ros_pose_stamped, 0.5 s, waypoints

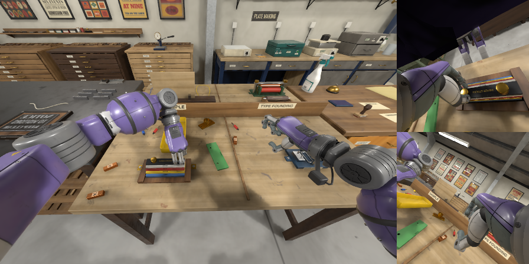R 479 -230 1054, 56 25 -79, 72 32 62, 28, tips 16 17 107, 16 76 108, 6 43 74, -10 40 66. L 466 85 945, 0 0 -100, 91 42 0, 15, tips 17 -30 124, 24 -60 125, 6 -61 125, -10 -43 56. Base. Head 0 42. Camera 152 1 1364, 74 0 -67, 0 -100 0
right_pose: {position: {x: 0.4789, y: -0.2299, z: 1.0538}, orientation: {x: 0.516, y: 0.792, z: 0.274, w: 0.178}}
right_gripper: {position: 0.0280}
right_thumb: {thumb_x: 0.0161, thumb_y: 0.0168, thumb_z: 0.1071}
right_index: {index_x: 0.0161, index_y: 0.0764, index_z: 0.1077}
right_middle: {middle_x: 0.0064, middle_y: 0.0432, middle_z: 0.0743}
right_ring: {ring_x: -0.0099, ring_y: 0.0405, ring_z: 0.0655}
left_pose: {position: {x: 0.4663, y: 0.0855, z: 0.9449}, orientation: {x: -0.538, y: -0.843, z: -0.001, w: 0.002}}
left_gripper: {position: 0.0153}
left_thumb: {thumb_x: 0.0170, thumb_y: -0.0305, thumb_z: 0.1243}
left_index: {index_x: 0.0237, index_y: -0.0604, index_z: 0.1250}
left_middle: {middle_x: 0.0056, middle_y: -0.0611, middle_z: 0.1249}
left_ring: {ring_x: -0.0099, ring_y: -0.0428, ring_z: 0.0555}
base: {forward: 0.0000, left: 0.0000, turn_left: 0.000}
head: {pan: -0.001, tilt: 0.732}

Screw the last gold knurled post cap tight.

right_pose: {position: {x: 0.4786, y: -0.2305, z: 1.0538}, orientation: {x: 0.516, y: 0.792, z: 0.275, w: 0.178}}
right_gripper: {position: 0.0281}
right_thumb: {thumb_x: 0.0161, thumb_y: 0.0167, thumb_z: 0.1072}
right_index: {index_x: 0.0160, index_y: 0.0765, index_z: 0.1077}
right_middle: {middle_x: 0.0065, middle_y: 0.0432, middle_z: 0.0744}
right_ring: {ring_x: -0.0099, ring_y: 0.0404, ring_z: 0.0650}
left_pose: {position: {x: 0.4645, y: 0.0822, z: 0.9456}, orientation: {x: -0.396, y: -0.918, z: -0.003, w: 0.005}}
left_gripper: {position: 0.0186}
left_thumb: {thumb_x: 0.0168, thumb_y: -0.0283, thumb_z: 0.1239}
left_index: {index_x: 0.0237, index_y: -0.0616, index_z: 0.1250}
left_middle: {middle_x: 0.0056, middle_y: -0.0624, middle_z: 0.1247}
left_ring: {ring_x: -0.0099, ring_y: -0.0429, ring_z: 0.0554}
base: {forward: -0.0001, left: -0.0002, turn_left: 0.000}
